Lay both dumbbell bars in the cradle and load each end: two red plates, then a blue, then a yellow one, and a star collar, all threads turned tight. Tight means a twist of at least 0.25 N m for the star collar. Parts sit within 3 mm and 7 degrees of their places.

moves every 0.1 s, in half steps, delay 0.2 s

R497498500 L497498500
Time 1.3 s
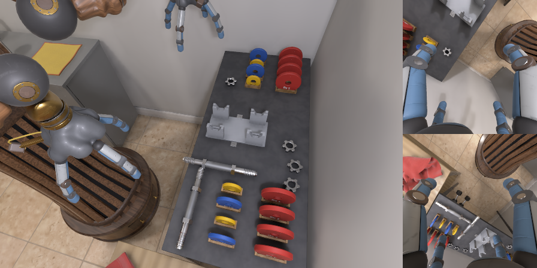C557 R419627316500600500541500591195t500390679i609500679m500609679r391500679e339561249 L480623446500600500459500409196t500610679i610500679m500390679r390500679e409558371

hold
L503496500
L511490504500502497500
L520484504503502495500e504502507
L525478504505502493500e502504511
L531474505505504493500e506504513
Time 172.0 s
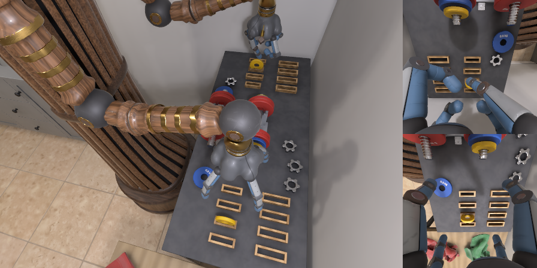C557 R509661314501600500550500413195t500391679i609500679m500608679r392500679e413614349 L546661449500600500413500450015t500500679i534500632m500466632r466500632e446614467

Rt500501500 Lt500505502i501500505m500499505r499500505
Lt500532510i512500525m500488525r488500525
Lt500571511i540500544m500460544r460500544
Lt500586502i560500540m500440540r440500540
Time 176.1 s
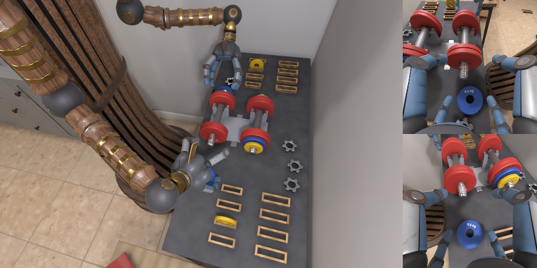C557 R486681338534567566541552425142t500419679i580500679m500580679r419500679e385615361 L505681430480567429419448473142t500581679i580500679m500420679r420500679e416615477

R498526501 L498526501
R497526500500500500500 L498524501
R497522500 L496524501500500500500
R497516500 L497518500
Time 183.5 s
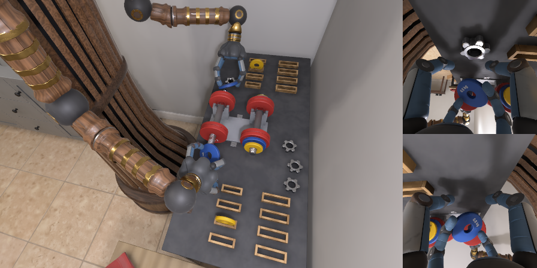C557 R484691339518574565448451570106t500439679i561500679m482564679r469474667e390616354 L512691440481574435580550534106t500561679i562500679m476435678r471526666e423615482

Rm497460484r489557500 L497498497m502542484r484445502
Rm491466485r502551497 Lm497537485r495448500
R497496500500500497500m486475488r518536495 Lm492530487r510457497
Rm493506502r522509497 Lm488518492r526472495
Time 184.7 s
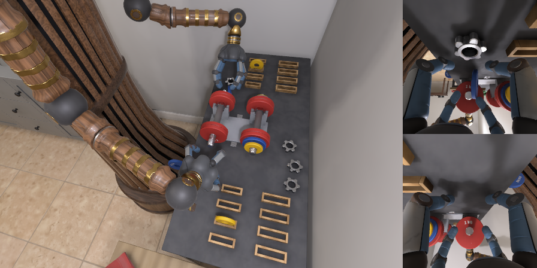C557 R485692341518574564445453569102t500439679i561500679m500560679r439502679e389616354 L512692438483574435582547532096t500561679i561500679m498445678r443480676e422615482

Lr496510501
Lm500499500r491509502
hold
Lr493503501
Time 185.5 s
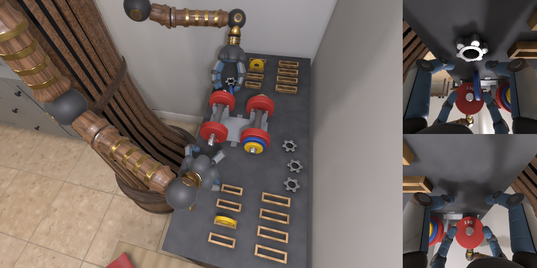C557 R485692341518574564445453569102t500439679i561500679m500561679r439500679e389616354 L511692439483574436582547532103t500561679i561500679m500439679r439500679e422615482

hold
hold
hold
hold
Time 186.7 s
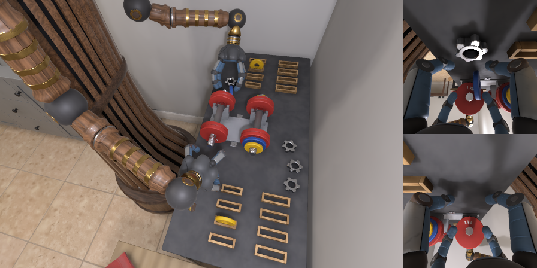C557 R485692341518574564445453569102t500439679i561500679m500561679r439500679e389616354 L511692439483574436582547532103t500561679i561500679m500439679r439500679e422615482

L511478512t500488500i488500500m500512500r512500500
L514468519t500488500i488500500m500512500r512500500
L517460525t500488500i488500500m500513500r512500500
L518456530500498503500t500488500i488500500m500513500r512500500
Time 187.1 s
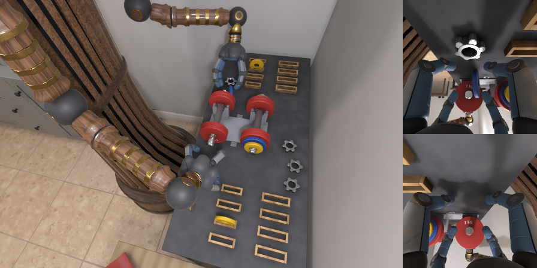C557 R485692341518574564445453569102t500439679i561500679m500561679r439500679e389616354 L513690440483574435582547532090t500555679i556500679m500445679r445500679e423615482

L514460525501486513500t500488500i488500500m500513500r512500500
L509470516500470524500t500488500i487500500m500512500r513500500
L500486506500450540500t500497499i496500499m500505499r504500499
L493500495499436554500t500491496i486500494m500514494r514500494
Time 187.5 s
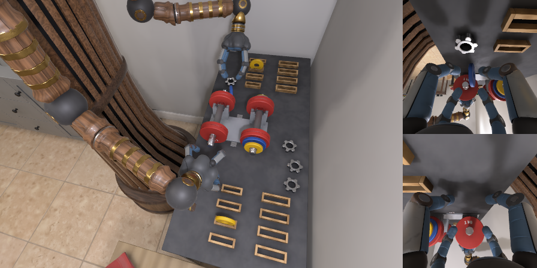C557 R485692341518574564445453569102t500439679i561500679m500561679r439500679e389616354 L517681445483574435578550536059t500539679i541500679m500460679r459500679e426616480

L489506491499430562500t500498500i496500500m500503500r504500500
L489506491497428566500t500495499i493500498m500507498r507500498
L491508489496428568500t500491497i488500495m500513495r512500495
L491508489496430568500t500501501i501500501m500499501r499500501
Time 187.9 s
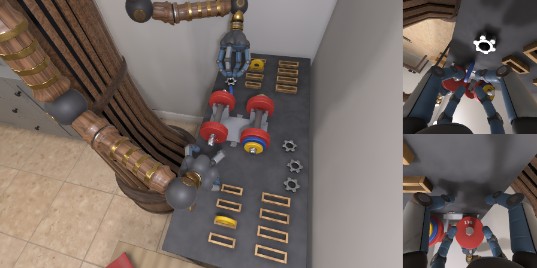C557 R485692341518574564445453569102t500439679i561500679m500561679r439500679e389616354 L516680445487568428532571562038t500530677i529500676m500472676r471500676e424615481

L491506492496434568500t500498499i496500499m500504499r504500499
L491506492493440565500t500506503i508500504m500490504r491500504
L492504494493456549500i505500503r494500503
L493502495495472531500t500504502i506500503
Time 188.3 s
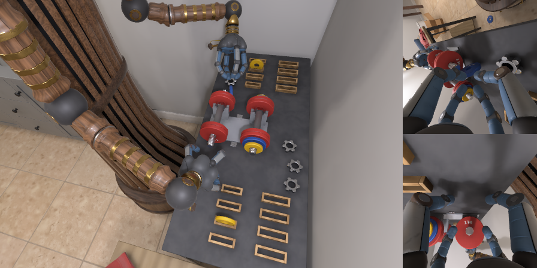C557 R485692341518574564445453569102t500439679i561500679m500561679r439500679e389616354 L515681442493561421461571559033t500528677i526500676m500476676r475500676e420615481

L497500497499486514500
L497500500
hold
hold
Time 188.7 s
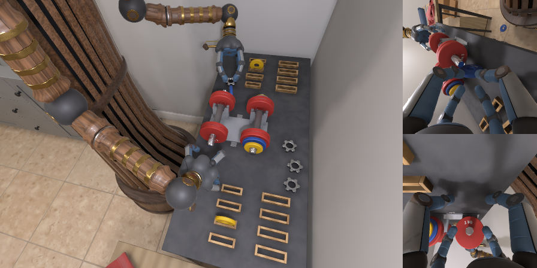C557 R485692341518574564445453569102t500439679i561500679m500561679r439500679e389616354 L514682441497558418431558543042t500531679i531500679m500469678r469500679e417615481

L499502498
L499506493
L499510487
L498514483500498500500
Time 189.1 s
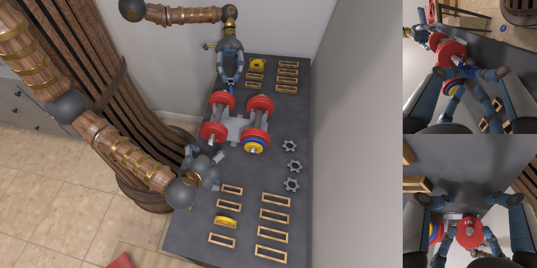C557 R485692341518574564445453569102t500439679i561500679m500561679r439500679e389616354 L514683441497558418431558544043t500531679i531500679m500469678r469500679e417615481

L497516481
L497514481
L498512483
L500510484
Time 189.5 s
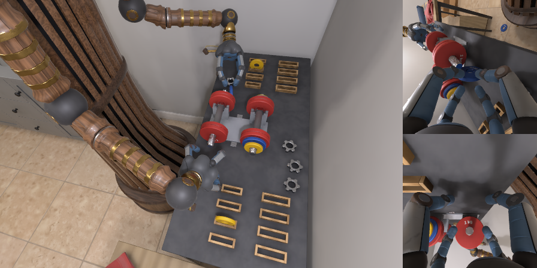C557 R485692341518574564445453569102t500439679i561500679m500561679r439500679e389616354 L514686437497558418430558543043t500531679i531500679m500469678r469500679e417615481

L498506489
L498502494
L497502497
hold
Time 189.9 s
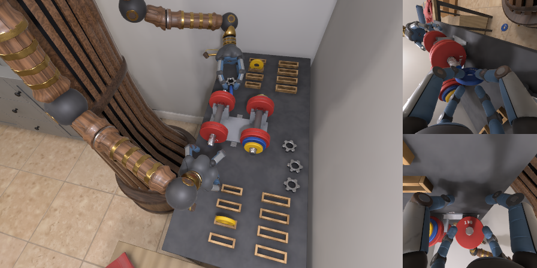C557 R485692341518574564445453569102t500439679i561500679m500561679r439500679e389616354 L514688434497558418431558543043t500531679i531500679m500469678r469500679e418615481

hold
L498498501
Lt500497500i497500500m500502501r503500500
Lt500492500i492500500m500507501r509500500
Lt500488500i488500500m500511500r513500500
Lt500488500i487500500m500513500r513500500
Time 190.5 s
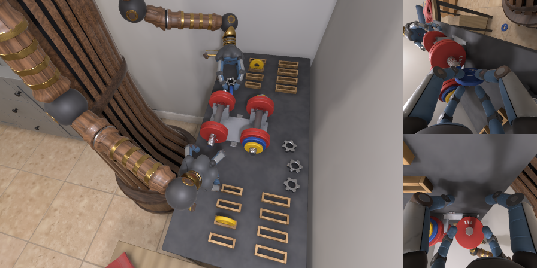C557 R485692341518574564445453569102t500439679i561500679m500561679r439500679e389616354 L514688434497558418430558543041t500530679i530500679m500470679r470500679e418615481

Lt500497498i494500497m500506497r506500497
Lt500493495i488500493m500513493r513500492
Lt500487491i481499487m501521486r521501486
Lt500484491i480498488m502521487r521502487
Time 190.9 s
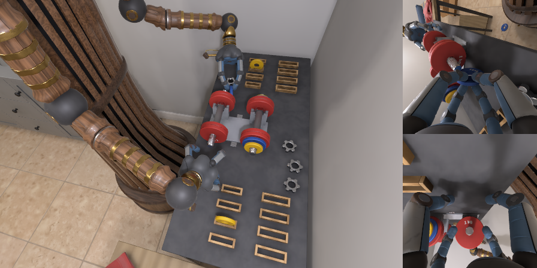C557 R485692341518574564445453569102t500439679i561500679m500561679r439500679e389616354 L514688434497558418430558543022t500521679i519501679m499480679r480499679e418615481

Lt500484491i480497488m503520488r520504488
Li481496488r520506488
Lt500485491i481495488m504520488r520507487
Li480495487m505520487r521507486
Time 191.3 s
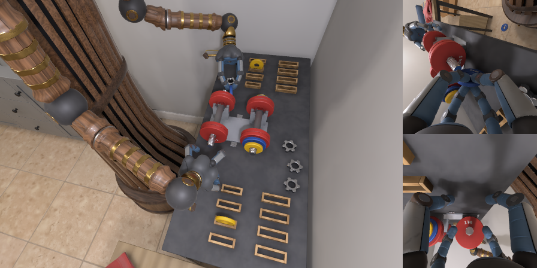C557 R485692341518574564445453569102t500439679i561500679m500561679r439500679e389616354 L514688434497558418430558543014t500518677i516503676m497484676r484497676e418615481

Lt500484490i480494487r521508486
L498496504m505521487r522508486
L498494507t500483490i479494487r522509486
L499490511i479493487m506521487r522510486
L498484515
L497476521
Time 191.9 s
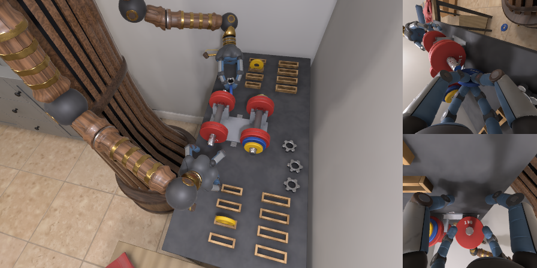C557 R485692341518574564445453569102t500439679i561500679m500561679r439500679e389616354 L514688435497558418430558543014t500518677i516503676m497484676r484497676e418615481

L500470527t500483489i479492486m507521486r522511486
L499464530
L501464528i479491486r522512486
L499472523
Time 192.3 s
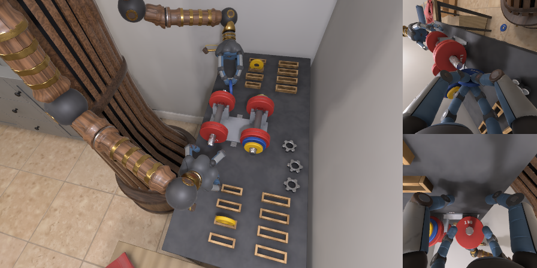C557 R485692341518574564445453569102t500439679i561500679m500561679r439500679e389616354 L514684439497558419430557543014t500518677i516503676m498484676r484497676e417615481

L499482514m508521486r522514486
L498490507
hold
Lt499482489i479490486r522515485
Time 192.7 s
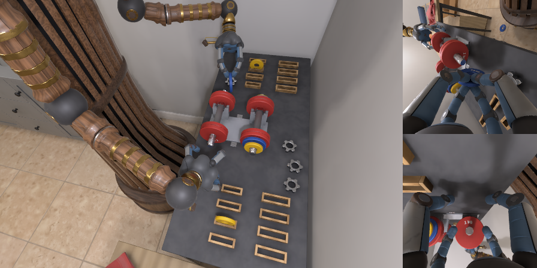C557 R485692341518574564445453569102t500439679i561500679m500561679r439500679e389616354 L514678444497558419430557543014t500518677i516503676m498484676r484497676e416615481

hold
hold
L498492501502506493500t499482488i479489485m509521486r521516485
L499486498508514485500
L497476497516526473500
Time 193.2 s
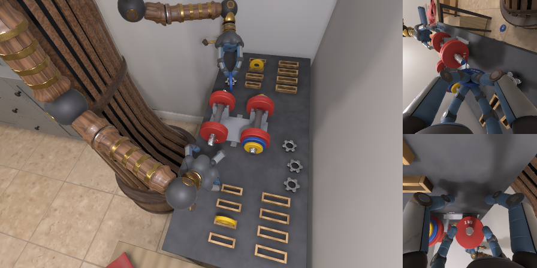C557 R485692341518574564445453569102t500439679i561500679m500561679r439500679e389616354 L514678444497558419430557543014t500518677i516503676m497484676r484498676e416615481

L496468495525536462500t499482489i479488486m510521487r521517486
L498464494530542458500
L496464493531546459500
L495470488531550462500t499483489i479487486m511521486e499498520
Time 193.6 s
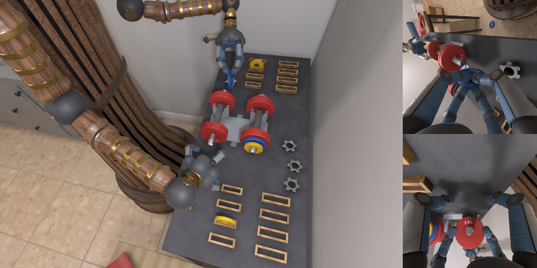C557 R485692341518574564445453569102t500439679i561500679m500561679r439500679e389616354 L514674444495568427452562562014t500518676i515503676m497484676r484498676e415615483

L493478483531552465500t499482489e503498519
L492486475530556468500
L491492471530558474500t499482489m512521486r522517485
L488494468530558476500t499482489i479486486
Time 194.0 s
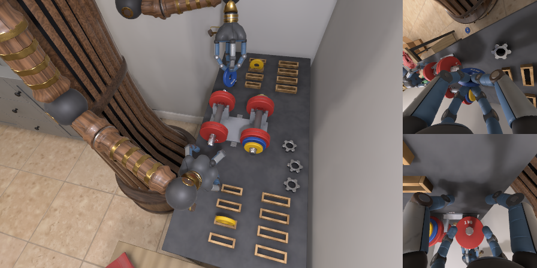C557 R485692341518574564445453569102t500439679i561500679m500561679r439500679e389616354 L514669442495585448497552585014t500518677i515503676m498484676r484498676e414614487

L488496468530560479500t499482489
L489500472530562482500t499482488
L489504475531562486500t499482488m513521485
L491512478529560491500t499482488
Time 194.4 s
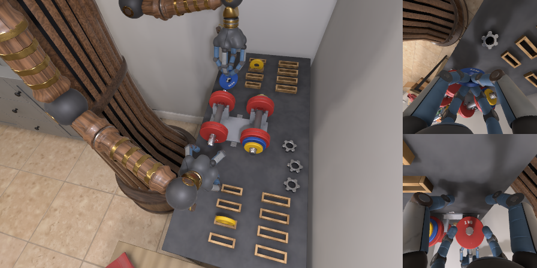C557 R485692341518574564445453569102t500439679i561500679m500561679r439500679e389616354 L512669436493596472545528585014t500518677i516503676m498484676r484498676e417614487

L494518481527554495500t499482488i479485486
L493520483521540497500t498482488
L491516478514524498500t498482488
L491512481507510499500t498482488m514521485
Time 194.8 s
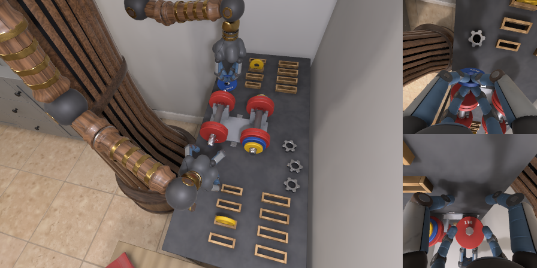C557 R485692341518574564445453569102t500439679i561500679m500561679r439500679e389616354 L510673432494600497580507560014t500518676i516503676m498484676r484498676e423615484

L494504487t498482488
Lt498482488
L499496498t498482488
Lt498482488i479484485m515521485
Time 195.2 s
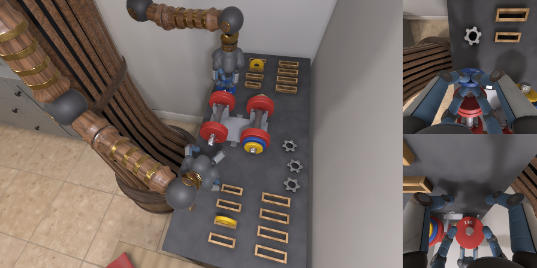C557 R485692341518574564445453569102t500439679i561500679m500561679r439500679e389616354 L509676429495600504586503551014t500518676i516502676m498484676r484498676e425615482

Lt498482488
Lt498482488
Lt498482489i479484486
L497494500497500500500t498482489
L496494495496500501500t498482489
L495494491496500501500t498481488i479483486m516522485
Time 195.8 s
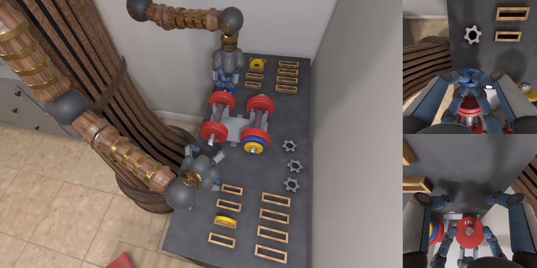C557 R485692341518574564445453569102t500439679i561500679m500561679r439500679e389616354 L509676428495600504586503551014t500518676i516502676m498484676r484498676e425615482

L495494486t498481488
L494494484498500501500t498481488
L494496481t498482488
L493496480t498482488
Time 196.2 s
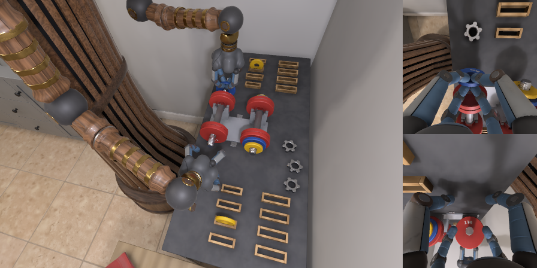C557 R485692341518574564445453569102t500439679i561500679m500561679r439500679e389616354 L508676426494600501586505551014t500518676i516502676m498484676r484498676e426615481

L494496484t498481488r521517486
L495496491t498482488m516522484
L496496495499500498500t498482488
Lt498482488
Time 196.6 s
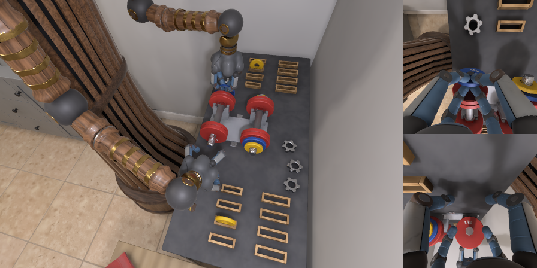C557 R485692341518574564445453569102t500439679i561500679m500561679r439500679e389616354 L507676422493600501586505551014t500518676i516502676m498484676r484498676e426616480

Lt498481488i479483485
Lt498481488
L499498498t498486491i483491489m508518488r517509489
Lt499495497i494496497m504506497r506504497
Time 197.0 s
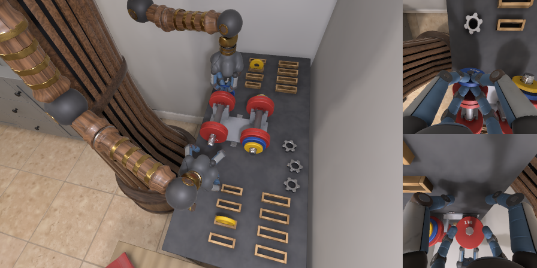C557 R485692341518574564445453569102t500439679i561500679m500561679r439500679e389616354 L507676422494600501586505551014t500518676i516502676m498484676r484498676e426616480

Lt500501500i501500500m500499500r499500500
Lt500501500i501499500
Lt500501500i502498500m500498500r498501500
Lt500501500m501498500r498501500
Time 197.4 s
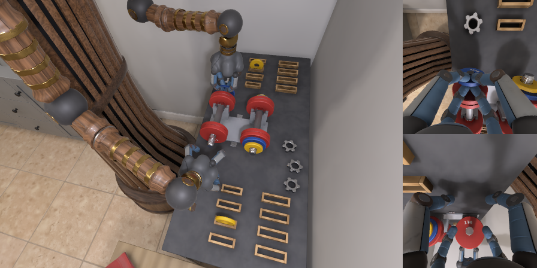C557 R485692341518574564445453569102t500439679i561500679m500561679r439500679e389616354 L507676422494600501586505551016t500519677i517504677m498483676r483497677e426616480

Lt500501499i501498500m501498500
Lm501497500r498501500
Li500498499
L497496500t500499499r497501500
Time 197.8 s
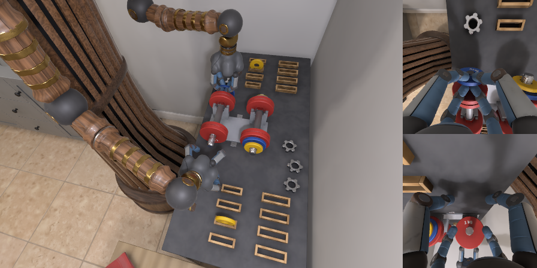C557 R485692341518574564445453569102t500439679i561500679m500561679r439500679e389616354 L507676422494600501586505551020t500521677i519504677m498482676r482497676e426616480

L497492500
L497486500i499498499
L497482503
L498474507t500499500i499499500m500501500r501500500
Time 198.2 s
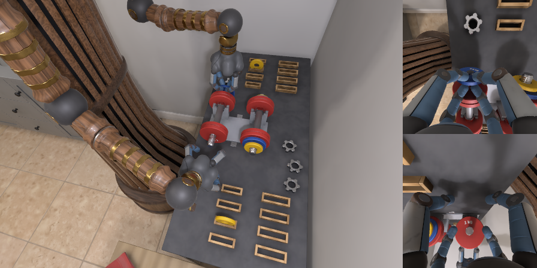C557 R485692341518574564445453569102t500439679i561500679m500561679r439500679e389616354 L507675422494600500586505551022t500522676i520503676m499480676r480498676e426616480

L499470508t500500501i502500501m500499501r499500501
L501474507t500502502i504500502m500497502r497501502
L500484506t500503502i505499502m501496502r496501502
L500492503t500503502i504499502
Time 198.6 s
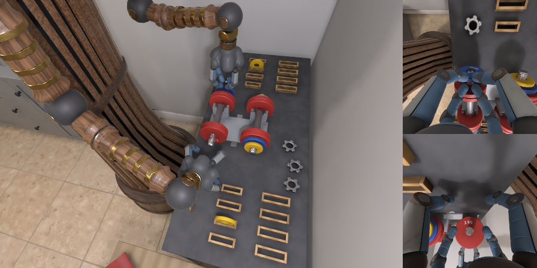C557 R485692341518574564445453569102t500439679i561500679m500561679r439500679e389616354 L507670422494600500586505551022t500521676i519501676m499480677r480498677e426616480

Lm501497501r498501501
hold
Lt500501500
L498498504t500503500i503500500m500497500r497500500
